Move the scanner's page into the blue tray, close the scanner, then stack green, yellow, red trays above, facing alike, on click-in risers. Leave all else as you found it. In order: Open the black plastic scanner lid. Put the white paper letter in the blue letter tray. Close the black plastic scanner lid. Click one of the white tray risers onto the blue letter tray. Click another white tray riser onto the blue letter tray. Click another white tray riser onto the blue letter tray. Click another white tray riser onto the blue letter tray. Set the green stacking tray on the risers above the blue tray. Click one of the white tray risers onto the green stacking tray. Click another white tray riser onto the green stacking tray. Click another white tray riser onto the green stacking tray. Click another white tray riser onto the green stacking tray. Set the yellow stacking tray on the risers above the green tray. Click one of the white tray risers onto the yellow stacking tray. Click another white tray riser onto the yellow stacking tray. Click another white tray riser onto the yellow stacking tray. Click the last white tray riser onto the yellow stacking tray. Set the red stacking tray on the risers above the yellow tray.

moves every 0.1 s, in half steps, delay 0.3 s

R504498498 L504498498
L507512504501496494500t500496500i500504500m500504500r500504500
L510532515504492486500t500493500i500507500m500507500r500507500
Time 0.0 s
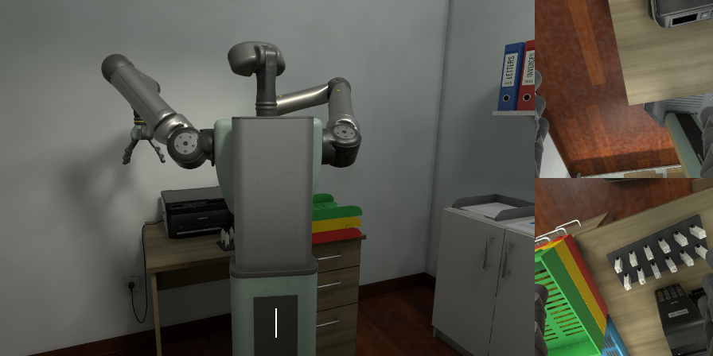C511 R497576595500600499401500490126t500425645i523574647m500574647r477574647e568483589 L369551603500600500599500511127t500576645i523426647m500426647r477426647e382469528

R501500498 L513552526506488478500t500490500i500510500m500510500r500510500
L518566533507486472500t500489500i500510500m500510500r500510500
L519574534508484470500t500491500i500511500m500511500r500511500
L519572534508482470500t500492500i500511500m500511500r500511500
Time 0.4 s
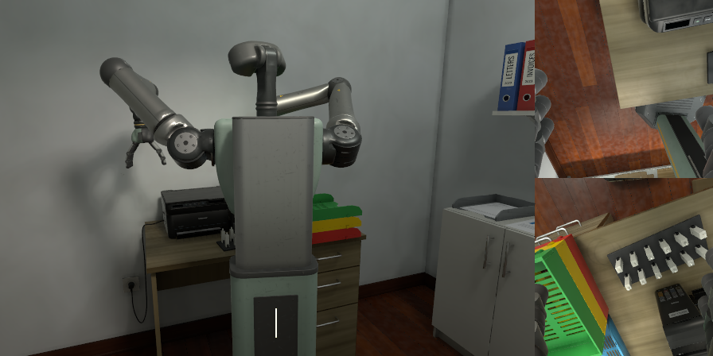C511 R498576595500600499401500490126t500425645i523574647m500574647r477574647e568483588 L370556606507600502599493514122t500571645i523432647m500432647r477432647e380472529

L521574535509482468500t500494500i500511500m500511500r500511500
L523574536509482468500t500494500i500511500m500511500r500511500
L519566532510484471500t500493500i500511500m500511500r500511500
L515552525509488477500t500492499i500511500m500511500r500511500
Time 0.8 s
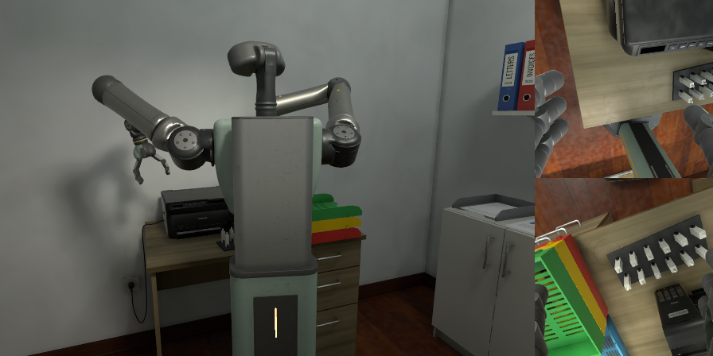C511 R497576595500600499401500490126t500425645i523574647m500574647r477574647e568483589 L374570613526596508593473524100t500561646i523443647m500443647r477443647e371485532

L512532516506492485500t500491499i500511500m500511500r500511500
L509512505t500491500i500512500m500512500r500512500
Lt500490500i500512500m500512500r500512500
L502496497500500500500t500490500i500512500m500512500r500512500
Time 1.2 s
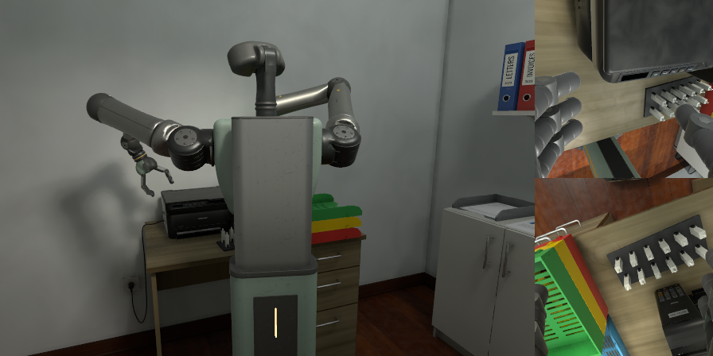C511 R497576595500600499401500490126t500425645i523574647m500574647r477574647e568483588 L378585621545587518581452532078t500553645i523458647m500458647r477458647e365499533

R501498498 Lt500490500i500507500m500507500r500507500
Lt500490500i500506500m500506500r500506500
Lt500489500i500504500m500504500r500504500
Lt500488500
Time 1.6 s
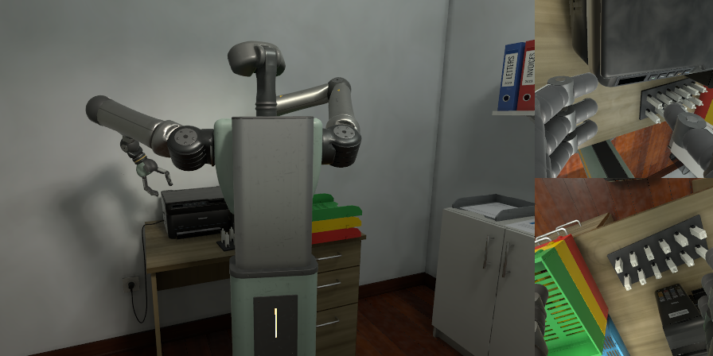C511 R498576595500600499401500490126t500425645i523574647m500574647r477574647e568483588 L379586621546587519580450533057t500544645i523470647m500470647r477470647e364501533

Lt500497499
Lt500487497i500508498m500508498r500508498 B503504500
Lt500497500i500501500m500501500r500501500 B510514500
L500500500t500496500 B518527500
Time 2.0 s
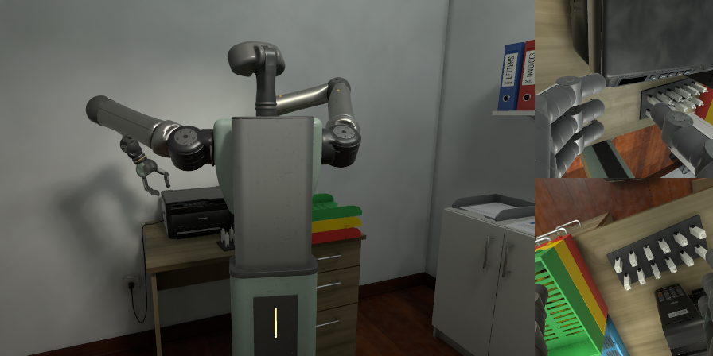C511 R497576595500600499401500490126t500425645i523574647m500574647r477574647e568483588 L378586621546587519580450533039t500532645i523476647m500476647r477476647e364501533

Lt500499501 B525536500
B526537500
B521530501
B512517501
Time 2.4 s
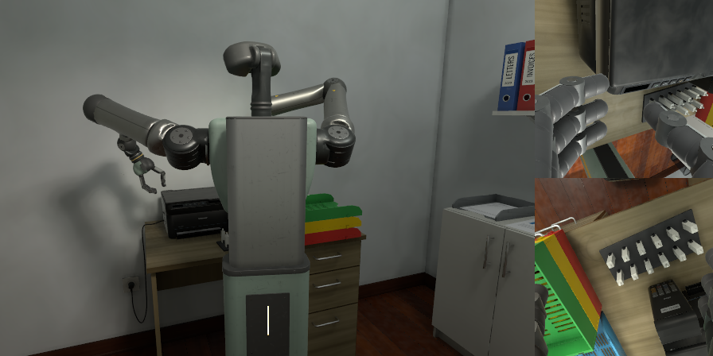C511 R491575599499600499401499490126t500425645i523574647m500574647r477574647e562483592 L372585625546587519581450532030t500526645i523478647m500478647r477478647e358501537

hold
hold
hold
hold
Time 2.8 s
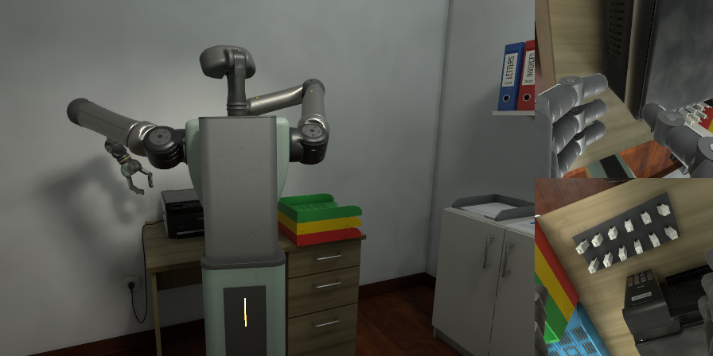C511 R475576607501600499401501490126t500425645i523574647m500574647r477574647e548483599 L356588633547586518580450533030t500525645i523478647m500478647r477478647e344501543

hold
hold
hold
hold
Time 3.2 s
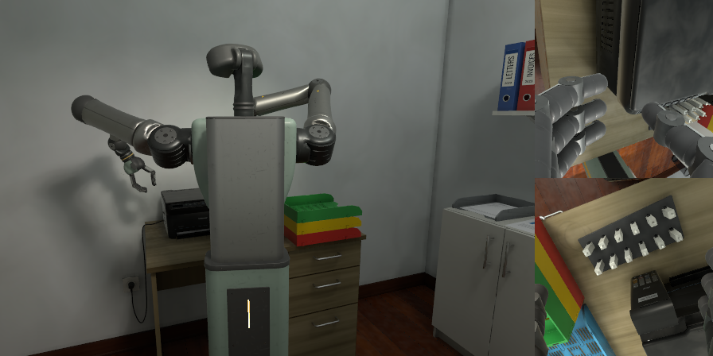C511 R479576605500600499401500490126t500425645i523574647m500574647r477574647e549483599 L360586632546587519580450533030t500525645i523478647m500478647r477478647e345501543

hold
R501498498500498500500
R489502507505484496500t500503500i500496500m500496500r500496500e466476487
R478504515512468491500t500507500i500493500m500493500r500493500e440462479
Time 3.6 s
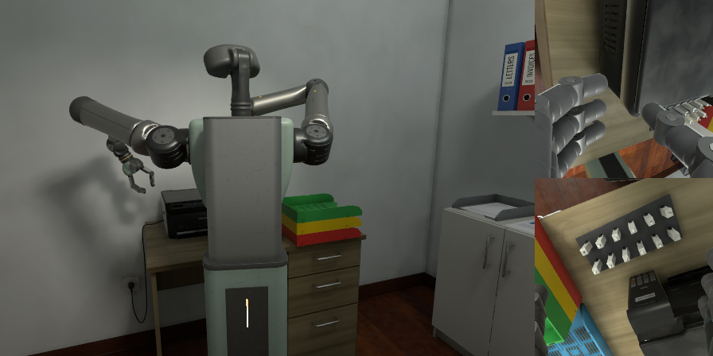C511 R478576605500600499401500490126t500425645i523574647m500574647r477574647e549483599 L359586632546587519580450533030t500525645i523478647m500478647r477478647e345501543

R468502519517456487500t500510500i500490500m500490500r500490500e423466481
R465502521518450485500t500511500i500490500m500490500r500490500e419478483
R466504522521448484500t500509500i500490500m500490500r500490500
R467506525521446484500t500507499i500490499m500490499r500490499
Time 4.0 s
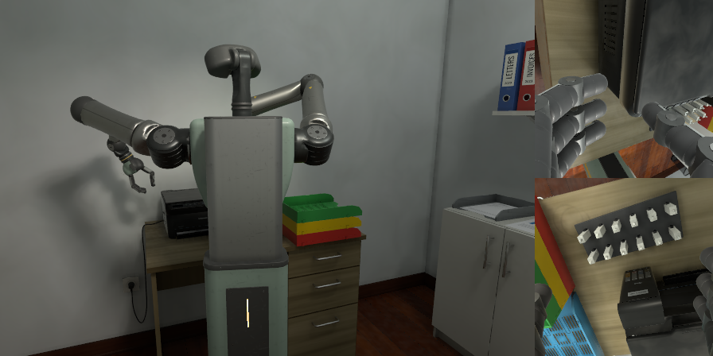C511 R475576608504600505404505474121t500429645i523568647m500568647r477568647e543478597 L359586632546587519580450533030t500525645i523478647m500478647r477478647e345501543

R467506525521446484500t500506499i500489499m500489499r500489499
R465504524521446484500t500506500i500489500m500489500r500489500
R466504522520448486500t500507500i500489500m500489500r500489500
R466504522520446486500t500508499i500489500m500489500r500489500
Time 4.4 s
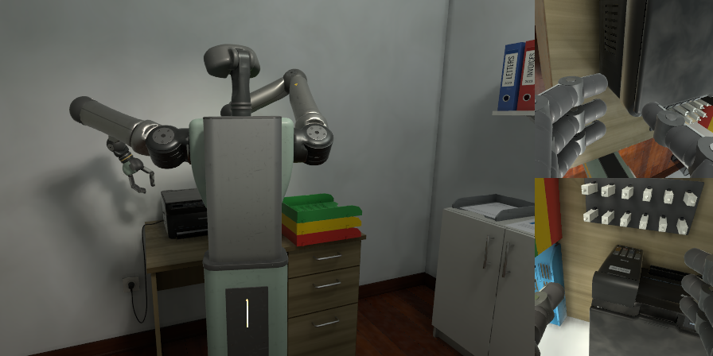C511 R467577614511597523423522441098t500440645i523555647m500555647r477555647e527474593 L359586632546587519580450533030t500525645i523478647m500478647r477478647e345501543

R465504524521446484500t500509500i500488500m500488500r500488500
R465506524521446484500t500510500i500488500m500488500r500488500
R466506522521446484500t500510500i500488500m500488500r500488500
R468504523518448485500t500510500i500495500m500495500r500495500
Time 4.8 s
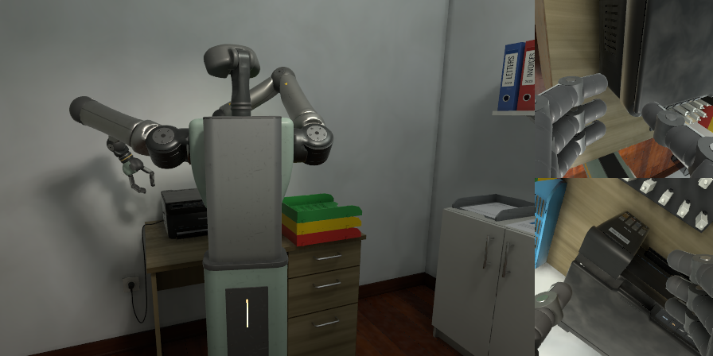C511 R459579620509591541455540420077t500447645i523542646m500542646r477542646e515473588 L359586632546587519580450533030t500525645i523478647m500478647r477478647e345501543

R474502522517454487500t500510500i500495500m500495500r500495500
R479502516512464491500t500510500i500497500m500497500r500497500
R490502506507480495500t500511500
Rt500504500i500497500m500497500r500497500
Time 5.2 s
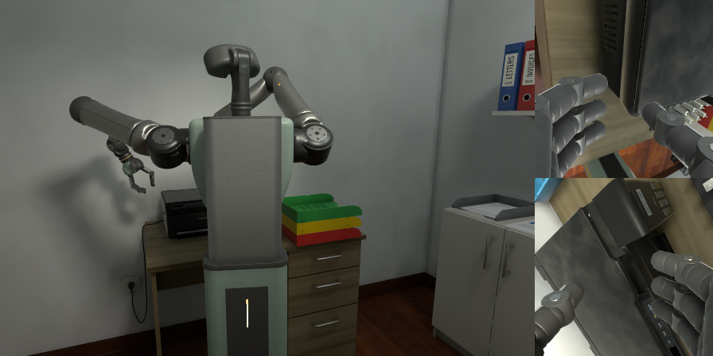C511 R451580626500584555493555417056t500458645i523531647m500531647r477531647e508473585 L359586632546587519580450533030t500525645i523478647m500478647r477478647e345501543

Rt500515496i500491498m500491498r500491498
Rt500502500i500499500m500499500r500499500
Rt500504499i500499500m500499500r500499500
Rt500498501i500504501m500504501r500504501
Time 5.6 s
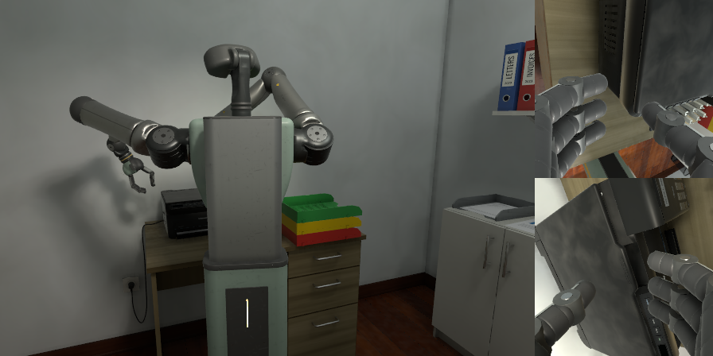C511 R448580627496581559506559419043t500467645i523528646m500528646r477528646e506473584 L359586632546587519580450533030t500525645i523478647m500478647r477478647e345501543

R504498498
hold
R504496498
hold
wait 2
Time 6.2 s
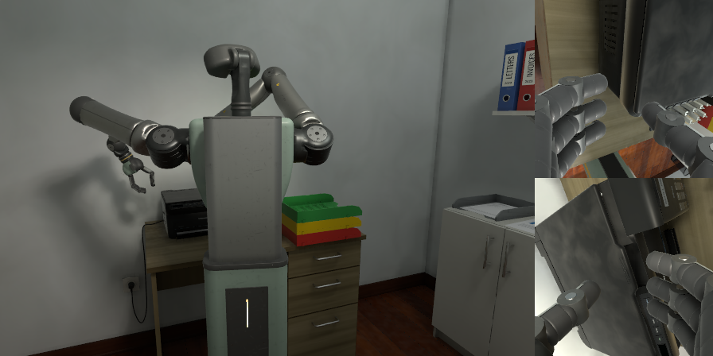C511 R448580627496581559506559419039t500471645i523527647m500527647r477527647e507473584 L359586632546587519580450533030t500525645i523478647m500478647r477478647e345501543

R491524511502490501500e502532529
R481550524504478500500e505556551
R475570534506472501500e510576563
R471578541508468502500e516590567
R470576543508468502500e520590560
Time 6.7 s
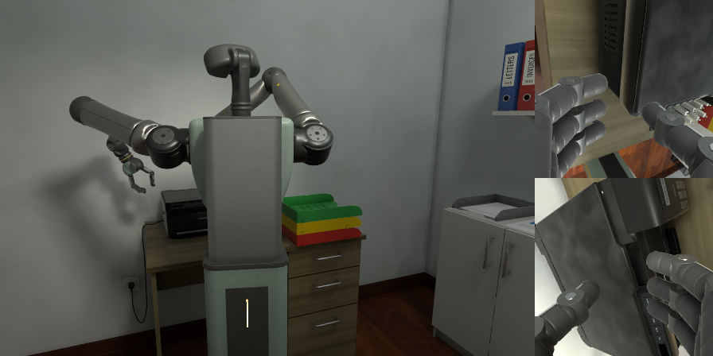C511 R447582628494581559508559420039t500471645i523527647m500527647r477527647e507475587 L359586632546587519580450533030t500525645i523478647m500478647r477478647e345501543

R473560542507474504500e515570541
R478534538505484503500e513552529
R483510534e513542521
R486500531e508530514
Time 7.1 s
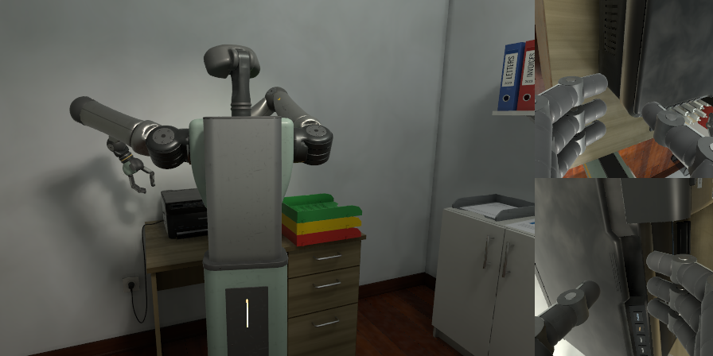C511 R441598637481578560525563426039t500471645i523527647m500527647r477527647e510492600 L359586632546587519580450533030t500525645i523478647m500478647r477478647e345501543

R492500525
R496498514m500501500r500501500
Ri500501500
hold
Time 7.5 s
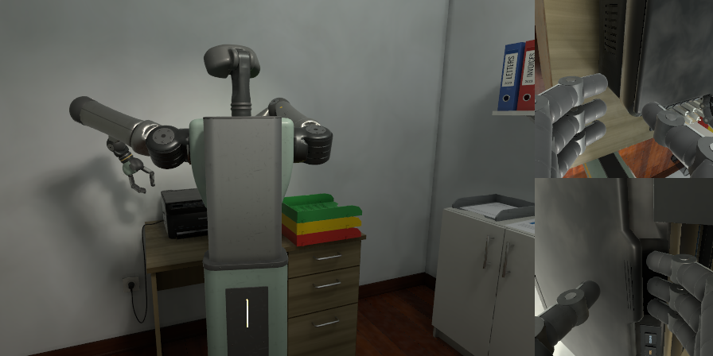C511 R437603644476576560529565429039t500471645i523527647m500527647r477527646e512501604 L359586632546587519580450533030t500525645i523478647m500478647r477478647e345501543

R502500501
R502496501
R500476504502500501500
R497450510505500503500
R496418514510500503500
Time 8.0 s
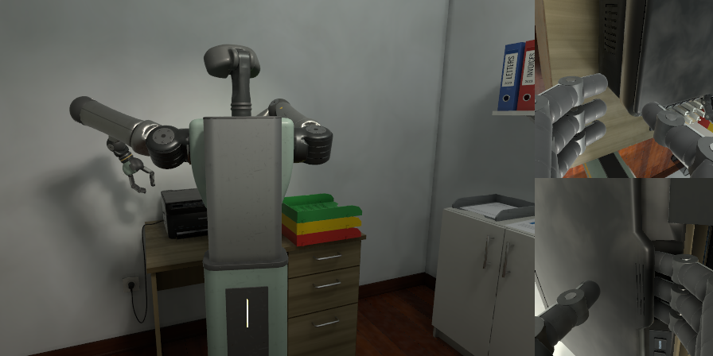C511 R436603647476577559529564429040t500470645i523528646m500528646r477528646e512502605 L359586632546587519580450533030t500525645i523478647m500478647r477478647e345501543

R496396514511500504500i500495499m500495499r500495499e511446481
R494396518511500504500e512448479
R491402527511500504500i500496500m500496500r500496500e508458482
R486406536510500506500i500496500e506466482
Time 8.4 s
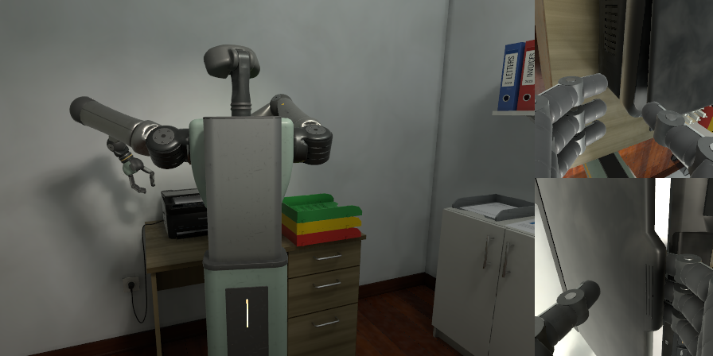C511 R435591650474573563528568432043t500470645i523531647m500531647r477531647e514497603 L359586632546587519580450533030t500525645i523478647m500478647r477478647e345501543

R484410544510500506500m500497500r500497500
R480414551511500504500
R478420559511500504500m500497499
R474426566511500504500
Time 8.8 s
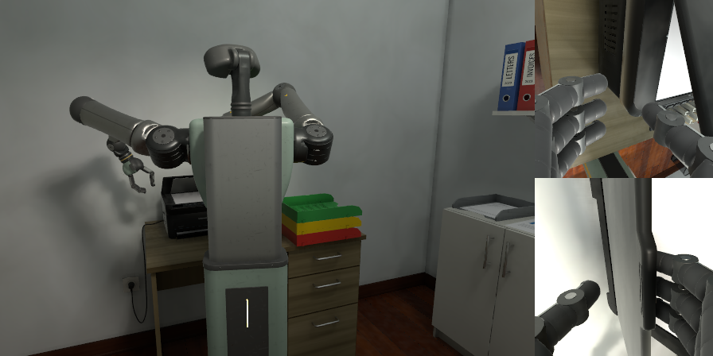C511 R432570656472567568526574438040t500470645i523528647m500528647r477528647e517486599 L359586632546587519580450533030t500525645i523478647m500478647r477478647e345501543

R472436569511500504500
R469446577511500504500i500498499
R467454580512500507500m500499500r500499499
R468464579510500506500
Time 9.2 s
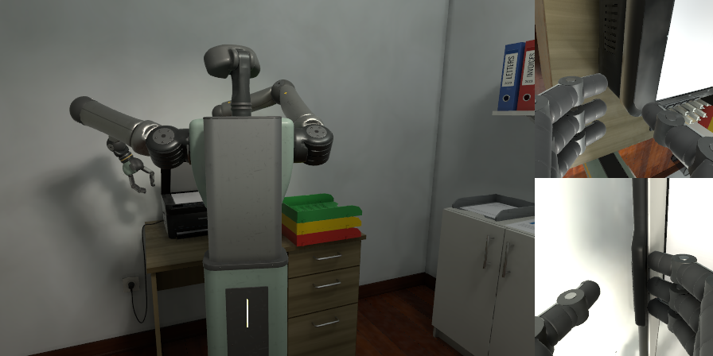C511 R426554670470561573523579444039t500470645i523528647m500527646r477527647e516484597 L359586632546587519580450533030t500525645i523478647m500478647r477478647e345501543

R470472575511500504500m500501500
R475482564510500503500m500501500r500501500e459552506
R483488546507500504500i500499500r500502501e469550510
R494494522i500501500
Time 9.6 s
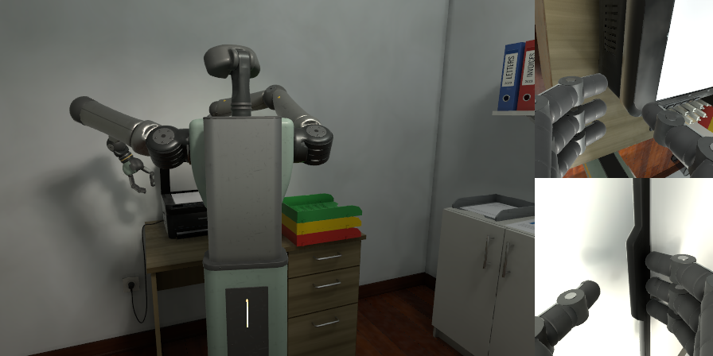C511 R419545688468554578521584450038t500470645i523527646m500527646r477526646e508488597 L359586632546587519580450533030t500525645i523478647m500478647r477478647e345501543

hold
R502498497r500501500
R504498498502500501500
hold
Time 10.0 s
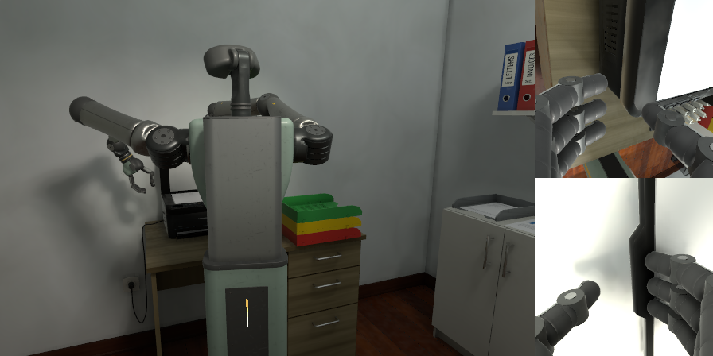C511 R415543697467551580519586453039t500470645i523526646m500527646r477527647e502496598 L359586632546587519580450533030t500525645i523478647m500478647r477478647e345501543

hold
R515506470t500501500r500499500 L525500512
R527514437t500503500i500499500m500499500 L553502528
R535530421498500499500t500507499i500497500m500497500r500496500 L572504539
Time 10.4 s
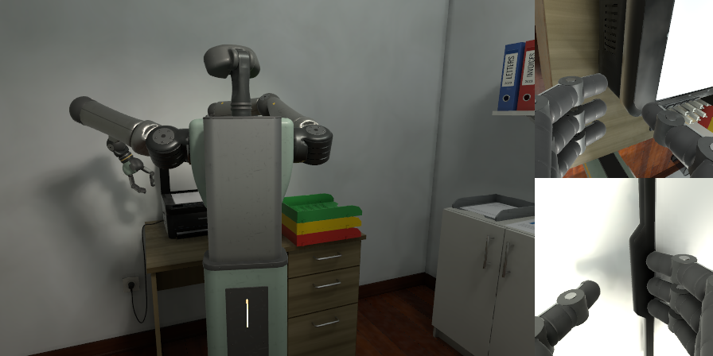C511 R415543697467550580519586453039t500470645i523527646m500527646r477528646e502496598 L359586632546587519580450533030t500525645i523478647m500478647r477478647e345501543

R533550415497500498500t500500501i500500501m500499500r500500501 L583504548
R525564417497500498500t500499500r500501500 L585506549
R520570421494500499500i500501500m500501500 L583508548
R520572421494500499500t500498500e505510507 L574518543
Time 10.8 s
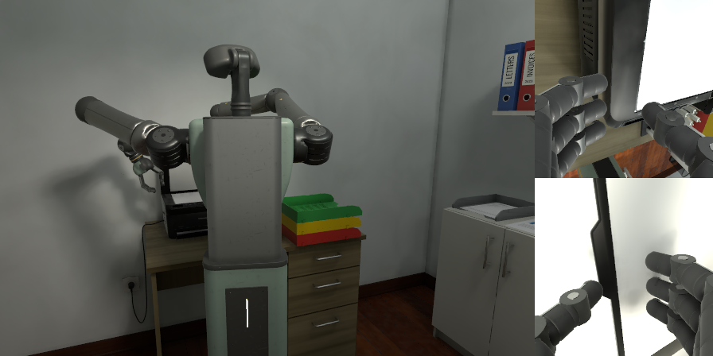C511 R419547686467551580519586453036t500473645i523526646m500527646r477526646e510491600 L368587638546587519580450533030t500525645i523478647m500478647r477478647e347500548

R521572420495500497500 L565528535e523524548
R521572420495500497500 L547538523
R521572420 L531540511
R520570421497500498500 L514522504
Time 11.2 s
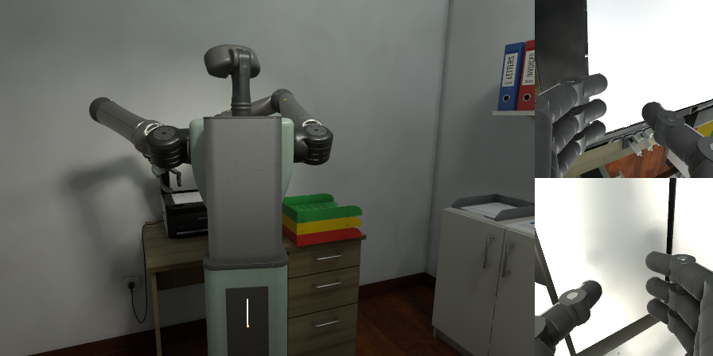C511 R425564667468554578520584450037t500472645i523527646m500526646r477527647e515492601 L387591649546587518580450533030t500525645i523478647m500478647r477478647e353501559

R520570421495500497500
R521572420494500499500e471528502 L503498499
R521568424494500499500
R519560432
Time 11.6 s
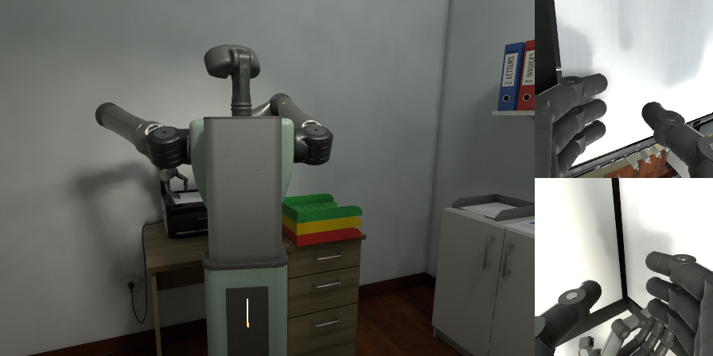C511 R429580650468557576522582448038t500472645i523527646m500527646r477527646e513496603 L393598652546587519580450533030t500525645i523478647m500478647r477478647e355505564

R514548448497502498500
R510526471
L502496497
hold
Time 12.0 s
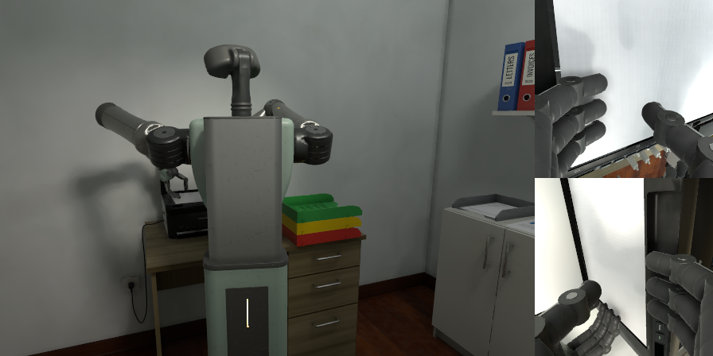C511 R432594634469559574523580445038t500472645i523527646m500527646r477527646e507502603 L393598652546587519580450533030t500525645i523478647m500478647r477478647e355505565

hold
hold
hold
hold
L502496497
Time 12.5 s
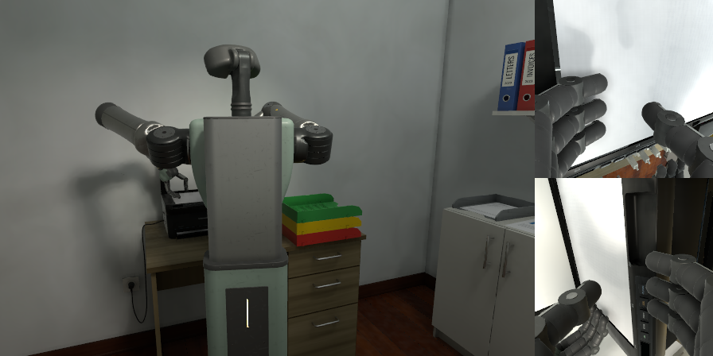C511 R433596632470560574523580444038t500472645i523527646m500527646r477527646e505504603 L393598652546587519580450533030t500525645i523478647m500478647r477478647e355505564

R502498497
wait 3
L503500499
L503504499
L504508498
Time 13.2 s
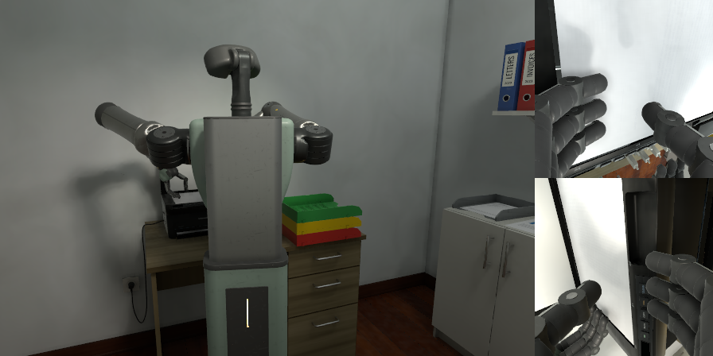C511 R433596632470560574523580444038t500472645i523527646m500527646r477527646e505504603 L393597652546587519580450533030t500525645i523478647m500478647r477478647e355505564

L502510497e507498508
L502510497e508496509
L503508499
L503508499
